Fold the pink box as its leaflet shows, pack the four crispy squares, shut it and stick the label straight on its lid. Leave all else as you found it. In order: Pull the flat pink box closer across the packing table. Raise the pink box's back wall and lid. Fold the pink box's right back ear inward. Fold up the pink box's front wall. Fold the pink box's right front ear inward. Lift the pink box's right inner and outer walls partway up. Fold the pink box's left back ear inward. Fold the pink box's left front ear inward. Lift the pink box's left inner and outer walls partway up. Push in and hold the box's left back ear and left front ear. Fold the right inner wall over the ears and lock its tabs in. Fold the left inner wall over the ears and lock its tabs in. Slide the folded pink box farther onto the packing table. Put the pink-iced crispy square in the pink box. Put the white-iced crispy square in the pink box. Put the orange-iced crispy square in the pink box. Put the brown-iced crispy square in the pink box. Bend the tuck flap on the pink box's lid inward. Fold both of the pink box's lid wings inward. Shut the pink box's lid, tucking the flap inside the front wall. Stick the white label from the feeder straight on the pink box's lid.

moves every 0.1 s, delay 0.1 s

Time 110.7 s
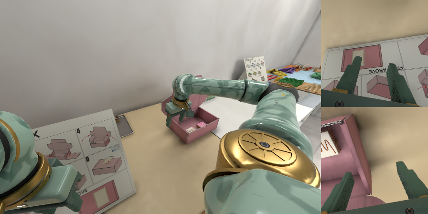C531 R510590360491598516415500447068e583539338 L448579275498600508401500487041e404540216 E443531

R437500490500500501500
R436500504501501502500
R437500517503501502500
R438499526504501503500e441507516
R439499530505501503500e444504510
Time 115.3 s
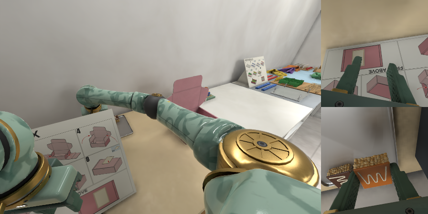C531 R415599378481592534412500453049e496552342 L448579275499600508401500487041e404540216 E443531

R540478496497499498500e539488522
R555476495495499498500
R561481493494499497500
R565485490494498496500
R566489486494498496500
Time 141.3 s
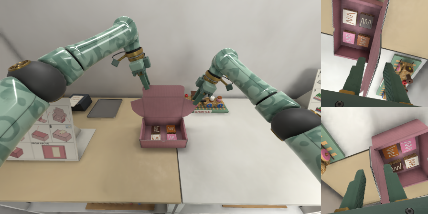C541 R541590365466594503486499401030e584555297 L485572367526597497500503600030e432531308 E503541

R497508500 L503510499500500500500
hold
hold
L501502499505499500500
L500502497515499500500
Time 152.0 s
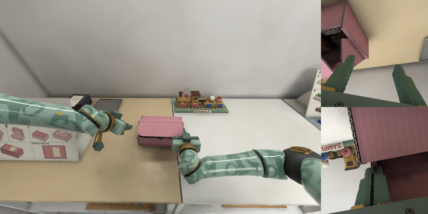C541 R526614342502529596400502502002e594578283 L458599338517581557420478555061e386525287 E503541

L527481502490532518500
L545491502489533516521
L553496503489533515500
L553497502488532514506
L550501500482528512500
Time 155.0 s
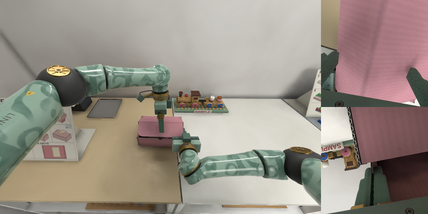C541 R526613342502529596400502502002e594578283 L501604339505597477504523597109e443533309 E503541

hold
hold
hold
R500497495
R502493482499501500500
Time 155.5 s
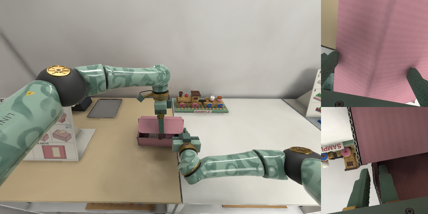C541 R526613342502529596400502502016e594578283 L501604339505597477504523597109e443533309 E503541

R508492473497502501503
R520495479493502502500e521496488
R531497490486500501500e531478492
R536496502476496500500e539457496
R533494508471491498507e540444496
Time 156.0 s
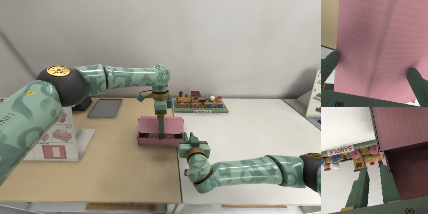C541 R534611333503540592400501503019e603576278 L501604340505597477504523597109e443533309 E503541

R522493509474483496500
R511494508480476495513
R503497508486470494500
R498499508490465493513
R496499508492463493500
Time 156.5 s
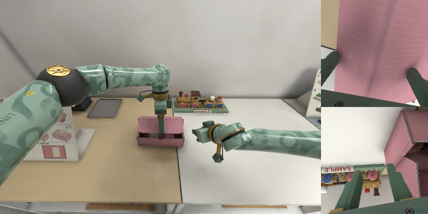C541 R544609337481574565406505467039e619552274 L501604339505597477504523597109e443533309 E503541

R497499508493463493513
R498499507493464493500
R496500507493464493509
R490504507494465494500
R483509506494466494506
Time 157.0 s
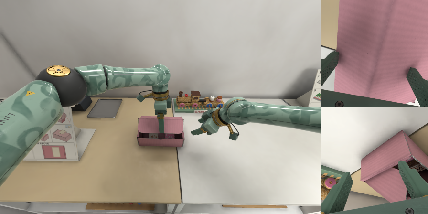C541 R542609342459585533447507415074e617541278 L501604339505597477504523597109e443533309 E503541

R477514506493467494500
R476514506494472495500
R485508503497484497500
hold
hold
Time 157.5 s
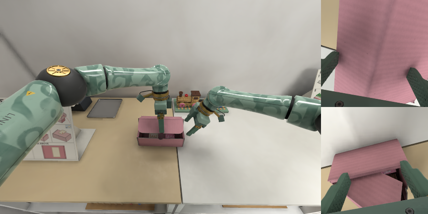C541 R532614345458591501497500400080e601546291 L501604339505597476504523597109e443533309 E503541

hold
hold
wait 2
R501500499
hold
hold
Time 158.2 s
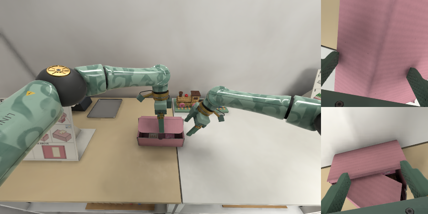C541 R533615345458591502496500400080e601546291 L501604339505597477504523597109e443533309 E503541

R493504500500499500500
R487508500
R490509500 L499500500
R496508500 L498501501499500500500
R500507500 L497501501
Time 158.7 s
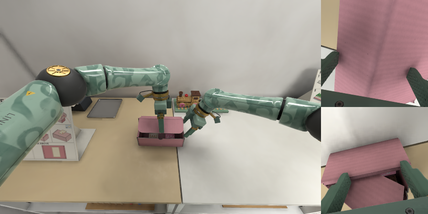C541 R529618345458591501497500400080e598548292 L501604340505597476504523597109e443533309 E503541

R500506500e498500501 L497502501499499500500
L497504503501499500500
R501507499 L498507504504500500500
L500509505505500500500
L500509505505500500500
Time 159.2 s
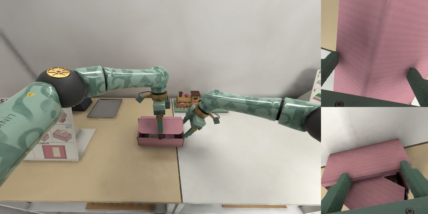C541 R529619345457590502497500400079e598548293 L499606341505598479503521598109e442534309 E503541

L500510508504500500500
L500511510503500500494
L501510510505500500500
L501509508508500500485
L500507506509500499500
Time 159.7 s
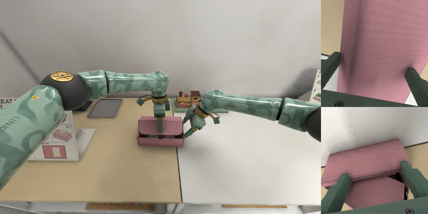C541 R529618346457590502497500400080e598548293 L500611346505599488503512599092e442537309 E503541

L500506504507500499490
L500506502506500500500
L500507498505500500500
L500506496504500500500
L500506495502500500500
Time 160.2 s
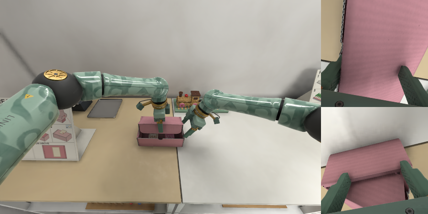C541 R529619346457590501497500400080e598548293 L500614346506600500503499600081e439536309 E503541

hold
L500503496
hold
hold
L500506497
L500509496
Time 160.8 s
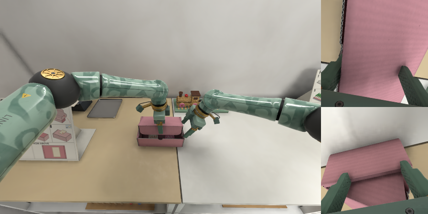C541 R529619345457590501497500400080e598548293 L500614345505600503503497600081e438535309 E503541

L500511496
R501505500 L500513497497500500503
R505497500 L500513495
R512487498502500499500 L500511493495499500510
R527479493511500499500 L500509490494499500500
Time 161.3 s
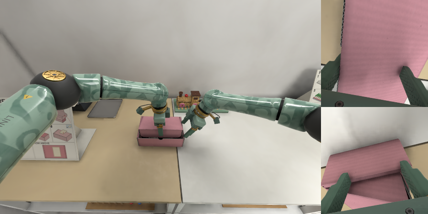C541 R531618345458591501497500400080e600546291 L500617344505600505503495600095e437536309 E503541

R539478486519499499493 L500505488495500500513
R542479490523498498500 L500505489e500500500
R540481500524496497492 L500506494
R539482509524495496500 L500508497
R539481512524495495492 L500508498
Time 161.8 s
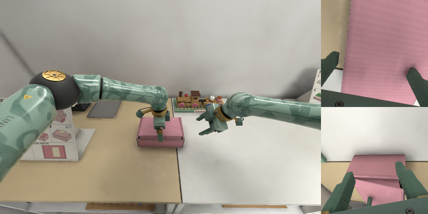C541 R550606342460586533501537407065e622542272 L500619340505600501503499600108e437536309 E503541

R540481512524495494500e522498466 L500507498
R540481511524495495492 L500506498
R540480512524496495500
R539481512524496495491 L500503498
R539480511524495495500 L500490498
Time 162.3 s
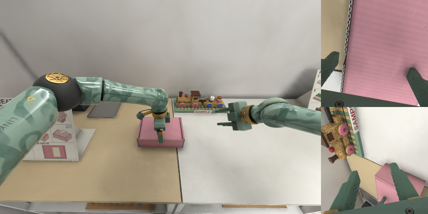C541 R572596349464567565514573433040e632543254 L500621340505600501503498600109e437537309 E503541

R536481510523496495500 L500474496498500500493
R523487506515498497500 L500461485
R508495501 L501457472499498499476
L510460468500489499500
L521464468500480499487e512462493
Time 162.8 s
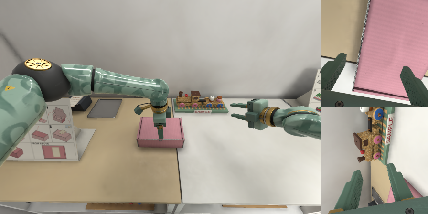C541 R584589352463550579521587455040e635543246 L500607334506600500501500600077e433527308 E503541

L529466468499476499500e521461491
L530466468499474498476
L529466469500474498500
L526470471500476498500
L517481482499485499500
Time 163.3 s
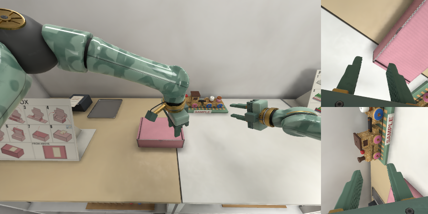C541 R584590352463550579521587455040e635543247 L513589318507600504459499591040e443508303 E503541

L506493493
hold
hold
hold
hold
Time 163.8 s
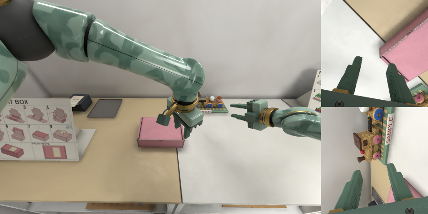C541 R584590352463550579521587455040e635543246 L518584314507600504448500585040e447503300 E503541

B501502502
B503510510
B505520521
B507531532
B510541541
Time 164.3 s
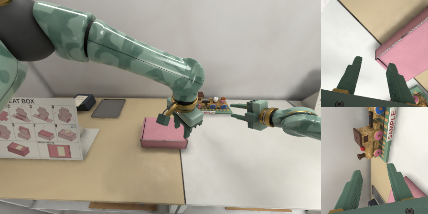C541 R584591352463550579521587455040e631543249 L517584314507600504448500585040e443503300 E503541

B512549550
B513555557
B513561562
B514564565
B514566568
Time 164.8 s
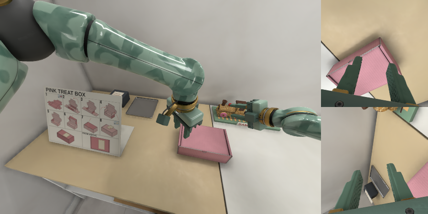C541 R584591352463550579521587455040e630543251 L518584314507600504448500585040e441503300 E503541

B514566568
B514564564
B514560561
B512554555
B510546547
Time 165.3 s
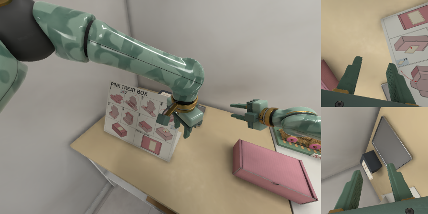C541 R584590352464550579521587455040e632543250 L518584314508600504448500585040e443503300 E503541

B509537538
B507527529
B504517518
hold
L502499498
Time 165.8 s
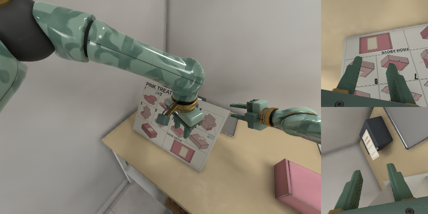C541 R584590352464550579521587455040e635543246 L518584314508600504448501585040e447503300 E503541

hold
hold
hold
hold
hold
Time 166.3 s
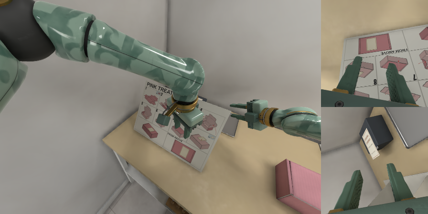C541 R584590352463550579521587455040e635543246 L518584314507600504448500585040e447503300 E503541

hold
hold
R498500501500500500492
R492506509502500502500
R485512518504500504500
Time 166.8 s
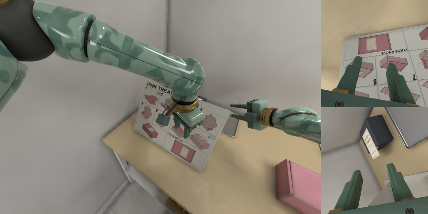C541 R584590353463550579521587455032e634543247 L518584314507600504448500585040e447503300 E503541

R480517525505500506500
R477519529505500506500
R475521530506500507500
R475522530507500508500
R476523528508500509500
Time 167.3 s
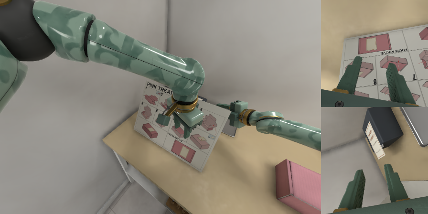C541 R572601368458537583511593464032e625561261 L518584314507600504448500585040e447503300 E503541

R477522526508500509500
R479521523508500508500
R482519520507501508500
R485518516507501508500
R487516513506500507500
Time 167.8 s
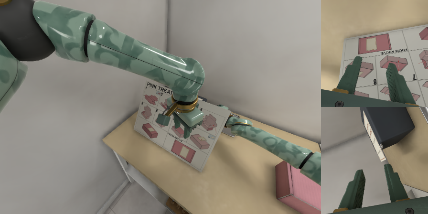C541 R562611380453521586497597475032e612578268 L518584314507600504448500585040e447503300 E503541

R490513509505500505500
R492510506505501505500
R495506503
hold
hold
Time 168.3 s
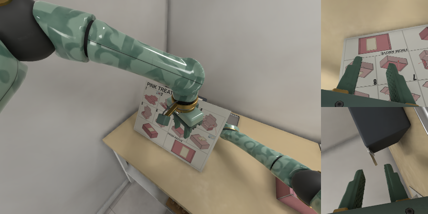C541 R557618384452508587487598484032e600587271 L518584314507600504448500585040e447503300 E503541

hold
R498499507501500499500
R495500514501500499495
R493500515501500499500
R493500513500500500494
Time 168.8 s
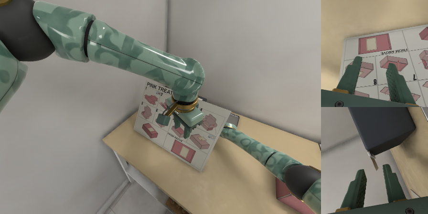C541 R555618388452508587488598485027e597586274 L518584314507600504448500585040e447503300 E503541

R494500511500500500500
R495500510
R496500506
hold
hold
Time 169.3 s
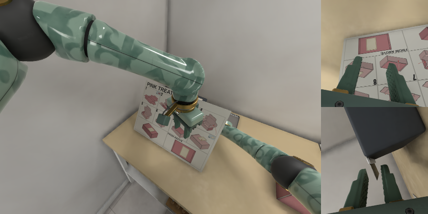C541 R552618393452508587488598485022e590584280 L518584314507600504448500585040e447503300 E503541

R501499499500500500478
hold
hold
hold
hold
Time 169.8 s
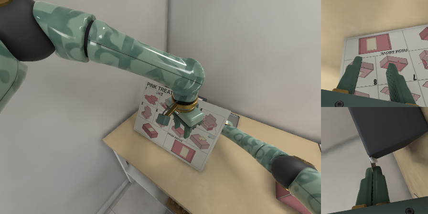C541 R553617393452507588488598486000e591584280 L518584314507600504448500585040e447503301 E503541

hold
R498499498
R496495495
R495488492
R495483489
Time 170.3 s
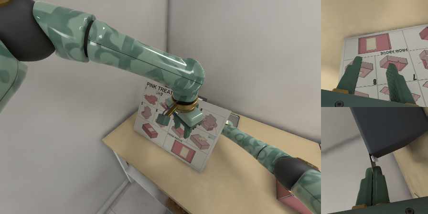C541 R551615391452508587488598485000e594585277 L518584314507600504448500585040e447503300 E503541

R501480488
R506479486
R513477481500500500500
R518473476
R523473472501500498500
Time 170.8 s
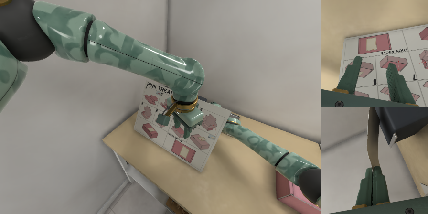C541 R556603383453508588489598485000e607583268 L518584314508600504448500585040e447503300 E503541

R526475471501499497500
R527476470500499496500
R528476468500499495500
R529476467500499494500
R527477470501499494500
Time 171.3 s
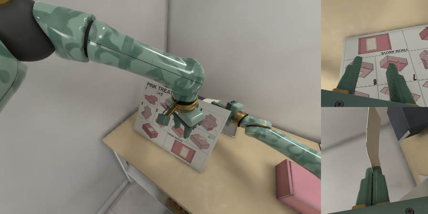C541 R571590366453512587497599485000e625572252 L518584314507600504448500585040e447503300 E503541

R517486481
hold
hold
hold
hold
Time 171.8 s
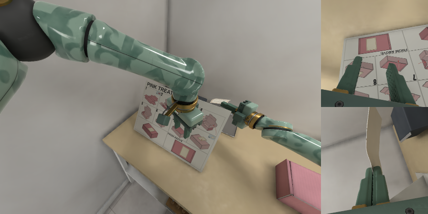C541 R575587361453513587500599485000e629567247 L518584314507600504448500585040e447503300 E503541

B499497497
B498492492
B496486486
B495481480
B493475474
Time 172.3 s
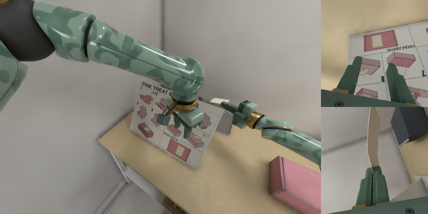C541 R575587361453513587500599486000e627567249 L518584314508600504448500585040e445503300 E503541

B492470469
B490466465
B489463460
B488459457
B487456454
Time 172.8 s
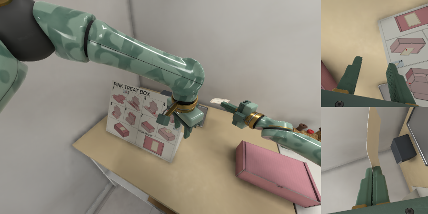C541 R575587361453513587500599486000e626567250 L518584314508600504448500585040e443503300 E503541

B486454452
B485453450
B485452450
B486453450
B486454451
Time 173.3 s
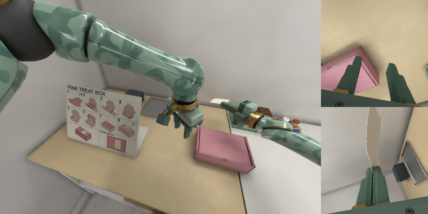C541 R575587361453513587500599486000e625567251 L518584314507600504448500585040e443503300 E503541

B486454452
B487456454
B488459457
B489463461
R498499499 B490466465
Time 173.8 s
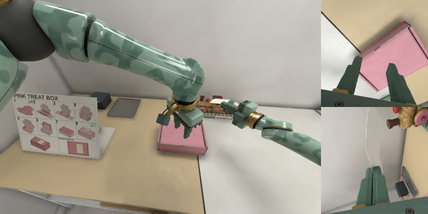C541 R575587361453513587500599486000e626567250 L518584314507600504448500585040e443503300 E503541

B492471469
B493476474
B495481480
B496486486
B498492492
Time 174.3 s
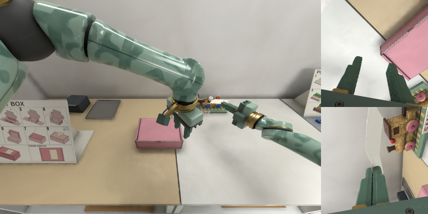C541 R575587361453513587500599486000e627567248 L518584314507600504448500585040e446503300 E503541

hold
hold
hold
hold
hold
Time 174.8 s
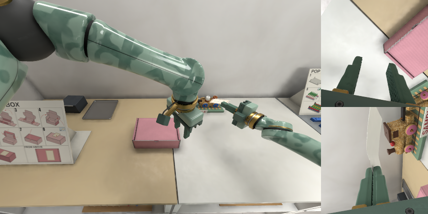C541 R575587361453513587500599486000e629567247 L518584314507600504448500585040e447503300 E503541

R485501493500497500500 L480504511500506500508
R468504487500495501500 L460509522500511500517
R457506484500493501500 L450512527500513499500
R453506481501491501500 L451512527501514499508
R451506479501490502500 L453511526501514500500
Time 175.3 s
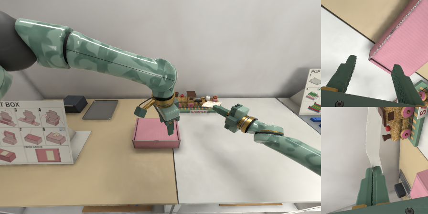C541 R562589356446512583501599486000e627571247 L502588323509600503462501592065e434508303 E503541

R449508479500489502500 L454511526501513500510
R448508480500489502500 L459512530500514501500
R449508481501488501500 L466514534500515502515e485519501
R452509482500487501500 L480515541500515502500e503520506
R455510484500487502500 L491514544500515503500
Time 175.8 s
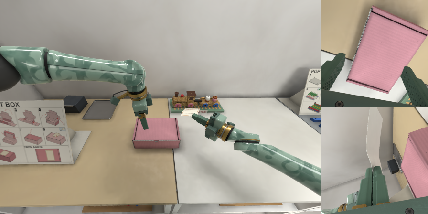C541 R535593345430510570501599487000e621579251 L481595339509600501488500599090e416519303 E503541

R458510487500488502500 L498509529501510502500
R462509488500488502500
R467507489501488501500
R471508491501489501500
R477508495500490501500
